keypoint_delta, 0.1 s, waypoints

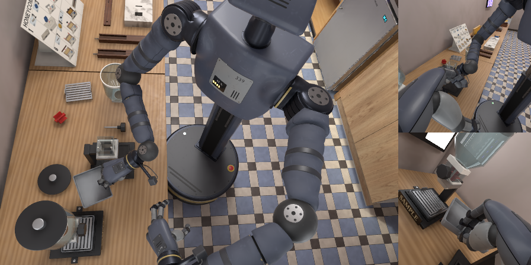R -185 1092 243, -34 93 -14, -81 -36 -45, 0, tips 15 41 124, 24 54 125, 5 54 126, -10 43 56, -22 41 51. L 54 838 99, 39 76 52, 74 8 -67, 76, tips 15 -1 124, 23 -92 125, 7 -92 126, -10 -40 65, -21 -39 59. Base. Camera 2020, 13 91 40, 99 -15 0

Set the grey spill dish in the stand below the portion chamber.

R562547503495500518491500526t501517493i498490496m500490494r500500500l501499501 L499500500502500500503500501t500500500i500500500m500500500r500500500l500500500 B500500500
